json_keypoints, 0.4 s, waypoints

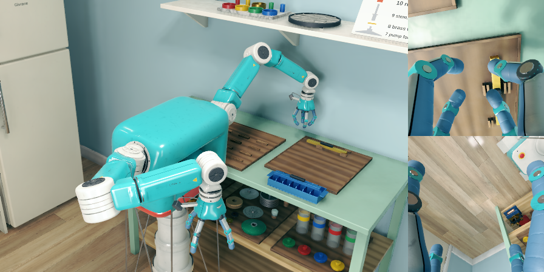R 390 -315 206, 0 0 -100, 0 100 0, 126, tips 0 -73 123, 72 0 123, 0 72 123, -72 0 123. L 207 732 113, 0 -1 -100, -54 84 -1, 40, tips 0 27 123, 27 0 123, 0 -27 123, -27 0 123. Base. Camera 951 -1151 1006, -51 73 -44, 81 58 2
{"right": {"points": [390.3, -314.9, 325.8, 390.5, -387.8, 205.7, 390.2, -241.7, 205.8], "thumb": [0.0, -72.6, 123.2], "index": [72.4, 0.0, 123.3], "middle": [0.0, 72.4, 123.3], "ring": [-72.4, 0.0, 123.3]}, "left": {"points": [206.9, 733.3, 233.1, 190.7, 757.4, 112.8, 223.1, 706.9, 113.3], "thumb": [0.0, 26.6, 123.1], "index": [26.7, 0.0, 122.8], "middle": [0.0, -26.8, 123.1], "ring": [-26.6, 0.0, 122.9]}, "base": [0.0, 0.0, 0.000]}

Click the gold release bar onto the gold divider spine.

{"right": {"points": [390.1, -314.7, 325.8, 390.3, -387.7, 205.8, 390.0, -241.6, 205.9], "middle": [0.0, 72.3, 123.3], "ring": [-72.3, 0.0, 123.3]}, "left": {"points": [328.1, 752.5, 197.2, 308.9, 775.3, 77.2, 347.7, 729.7, 77.3], "thumb": [0.0, 27.1, 122.9], "index": [26.6, 0.0, 122.8], "middle": [0.0, -26.8, 122.8], "ring": [-26.8, 0.0, 122.6]}, "base": [0.2, 0.0, 0.000]}
